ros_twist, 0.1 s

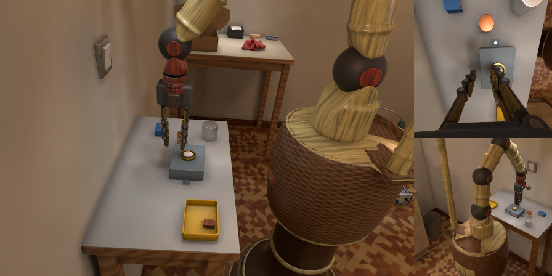R 520 -22 94, 1 1 -100, -99 12 0, 34. Camera 526 682 566, -12 -83 -55, -99 10 6

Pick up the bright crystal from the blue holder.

twist: {linear: {x: 0.050, y: -0.218, z: -0.002}, angular: {x: 0.00, y: 0.00, z: 0.00}}
gripper: {position: 0.034}
